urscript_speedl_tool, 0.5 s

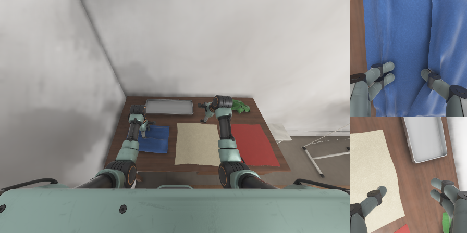R 198 634 466, -15 91 38, 22 -34 92, 79, tips 0 -49 146, 12 47 147, -12 47 147. L -191 742 374, 0 100 -7, 0 -7 -100, 47, tips 0 31 145, 12 -34 146, -12 -33 146. Base. Head 0 55. Camera 1561, 1 82 57, 100 -2 0

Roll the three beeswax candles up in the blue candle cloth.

speedl(in_tool([0.000, 0.000, 0.000, 0.00, 0.00, 0.00]), a=5) # right
rq_move(94) # right
set_thumb([0.000, 0.000, 0.000]) # right
set_index([0.000, 0.000, 0.000]) # right
set_middle([0.000, 0.000, 0.000]) # right
speedl(in_tool([0.001, 0.001, 0.000, 0.00, 0.00, 0.00]), a=5) # left
rq_move(186) # left
set_thumb([0.000, 0.015, 0.003]) # left
set_index([0.000, -0.003, 0.001]) # left
set_middle([0.000, -0.003, 0.001]) # left
set_base([0.000, 0.000, 0.000])
set_head([0.00, 0.00])
